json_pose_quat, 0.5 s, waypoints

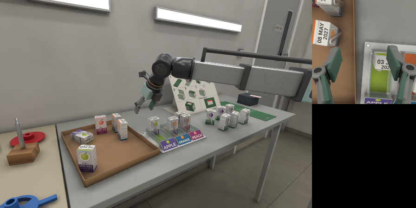R 580 -626 141, 6 -50 -86, -99 -12 0, 68. Base. Camera 906 -25 386, -52 -80 -31, -84 53 3
{"arm": {"position": [0.580, -0.626, 0.141], "rotation": [0.175, 0.724, -0.638, 0.195], "gripper": 0.068}, "base": [0.000, 0.000, 0.000]}

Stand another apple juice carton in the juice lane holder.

{"arm": {"position": [0.780, -0.672, 0.100], "rotation": [0.137, 0.830, -0.490, 0.230]}}
